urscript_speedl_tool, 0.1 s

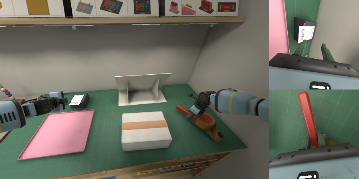R 397 592 445, -11 98 13, 78 1 63, 22. L -455 466 493, -6 53 85, -5 -85 53, 52. Base. Camera 628, 0 62 78, 100 0 0

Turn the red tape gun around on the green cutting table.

speedl(in_tool([0.084, 0.129, 0.028, -0.13, -0.01, 0.65]), a=5) # right
rq_move(255) # right
speedl(in_tool([0.000, 0.000, 0.000, 0.00, 0.00, 0.00]), a=5) # left
rq_move(135) # left
set_base([0.000, 0.000, 0.00])
